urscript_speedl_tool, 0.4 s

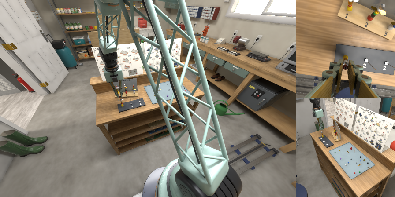R -244 565 621, 0 100 0, 94 0 35, 13. Camera 1582, 0 70 71, 100 0 0

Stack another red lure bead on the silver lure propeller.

speedl(in_tool([0.000, -0.001, 0.010, 0.00, 0.00, 0.00]), a=5)
rq_move(242)
